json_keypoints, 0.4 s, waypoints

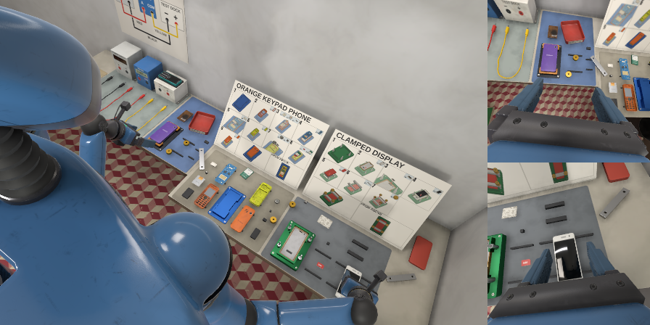R 468 -564 861, 65 0 -76, 0 -100 0, 67. L 452 329 988, 64 -7 -77, -11 -99 0, 94. Base. Camera -23 -342 1879, 54 27 -80, 54 -84 8
{"right": {"points": [390.0, -563.7, 952.1, 468.5, -520.1, 861.4, 468.4, -607.0, 861.1]}, "left": {"points": [374.8, 337.4, 1080.1, 445.4, 272.1, 988.4, 457.8, 385.4, 988.2]}, "base": [0.0, 0.0, 0.000]}

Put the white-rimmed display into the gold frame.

{"right": {"points": [392.3, -554.8, 929.7, 470.0, -509.8, 839.0, 471.9, -596.7, 839.1]}, "left": {"points": [374.9, 337.3, 1080.1, 445.5, 272.0, 988.4, 457.9, 385.3, 988.2]}, "base": [0.0, -0.1, 0.000]}
